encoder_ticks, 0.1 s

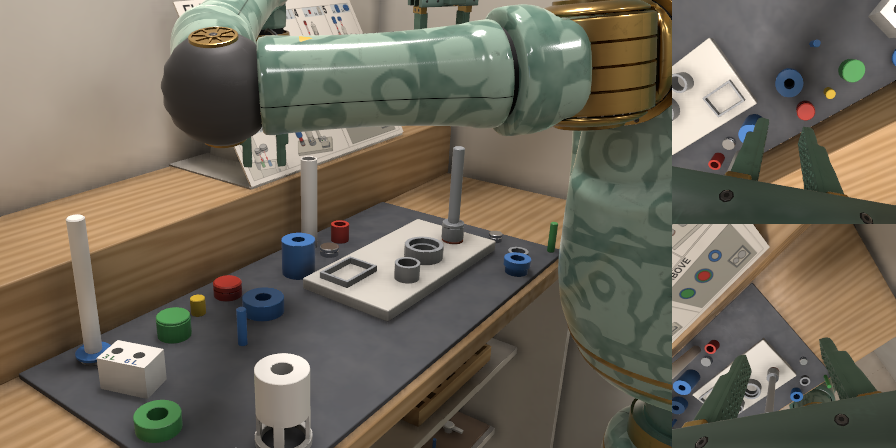R joints 123 20 -114 70 151 -105 92, 561 -145 299, 0 0 -100, -28 -96 0, 68. L joints 88 61 -70 109 138 -130 -120, 443 312 224, -1 0 -100, 57 82 -1, 31. Torso joints 352. Base. Camera -264 810 483, 70 -61 -38, -66 -75 1
3453,2279,751,2843,3772,855,3099,68,3044,2740,1255,3293,3613,569,682,31,352,0,0,2048

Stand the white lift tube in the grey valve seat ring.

3453,2278,750,2842,3772,855,3099,68,3044,2798,1261,3234,3609,559,673,31,352,0,0,2048
